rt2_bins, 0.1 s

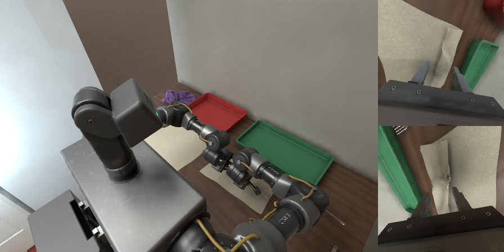R 528 -66 879, 56 1 -83, -83 -1 -56, 54. L 527 63 879, 56 0 -83, 83 1 56, 55. Base. Camera 8 -310 1755, 45 58 -68, 73 -67 -9

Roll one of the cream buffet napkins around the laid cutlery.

0 130 126 131 128 141 128 136 130 130 131 128 140 127 133 128 128 128
